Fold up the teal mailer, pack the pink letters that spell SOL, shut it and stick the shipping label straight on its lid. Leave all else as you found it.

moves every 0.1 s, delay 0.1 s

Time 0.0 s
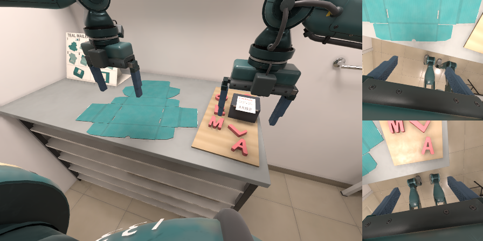C541 R540553319500600500596500471110e601507276 L456547342499600501596501472110e400491293 E517541

hold
R500498500 L500498500
R500491500e500491500 L500491500e500491500
R500483500e500483500 L500483500e500482500
R500478500e500478500 L500477500e500478500
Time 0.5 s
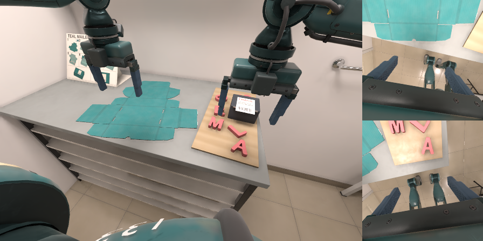C541 R540552319500600500596500471110e601507275 L456546342499600501596501472110e400491293 E517541

R500474500e499477500 L500474500e501478499
R500477500e499479500 L500477500e500479499
R500480500e500480500 L500480500e500480500
R500480500e500480500 L500481500e500480500
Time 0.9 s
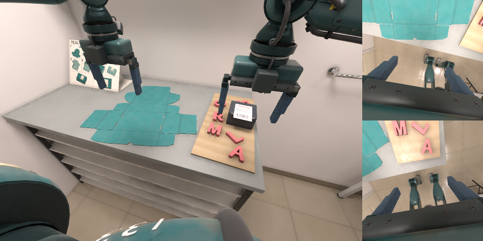C541 R540551319500600500596500471110e601508275 L456545342499600501596501471110e400492293 E517541

R500480500e500480500 L500480500e500480500
R500482500e500481500 L500481500e500481500
R500487500e501483500 L500487500e499483501
R500494500e501490500 L500494500e499490501
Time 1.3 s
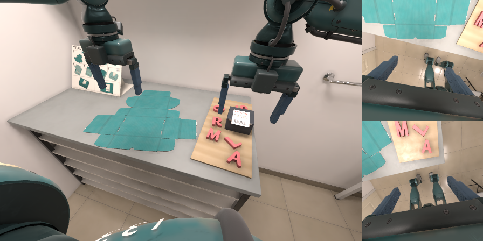C541 R540551319500600500596500471110e601508275 L456545342499600501596501472110e400492293 E517541

hold
hold
hold
hold
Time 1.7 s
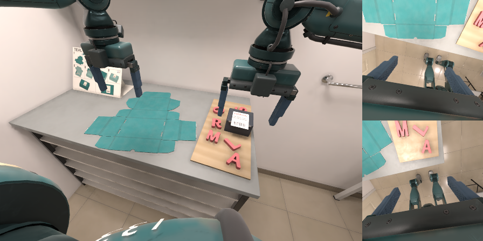C541 R540553319500600500596500471110e601507275 L456547342499600500596501472110e400491293 E517541

R500499500
B500501500
B500504500
B501507500
B501510500
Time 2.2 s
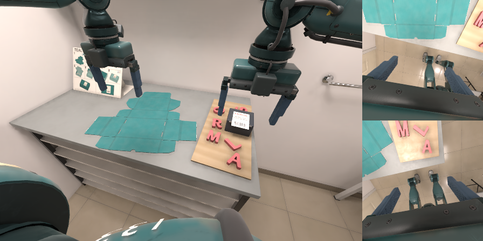C541 R540552319500600500596500471110e601507276 L456547342499600501596501472110e400491293 E517541

B501513499
B501515499
B502518500
B502520500
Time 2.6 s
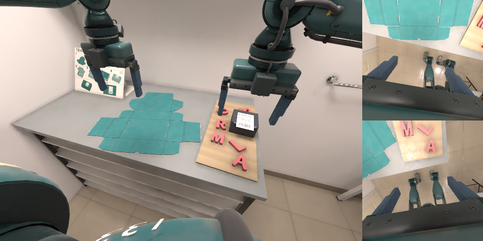C541 R540552319500600500596500471110e602507275 L456547342499600501596501472110e401491293 E517541

B502523499
B502525499
B503527499
B503529499
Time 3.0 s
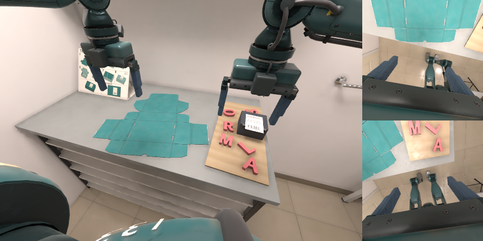C541 R540552319500600500596500471110e601507276 L456547342499600501596501472110e400491293 E517541

B503531499
B503533499
B503534499
B503535499
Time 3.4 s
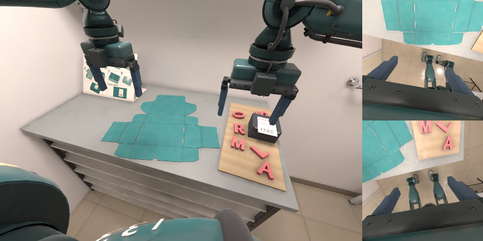C541 R540552319500600500596500471110e601507275 L456547342499600501596501472110e400491293 E517541

B504537499
B504538499
B503538499
B503538499
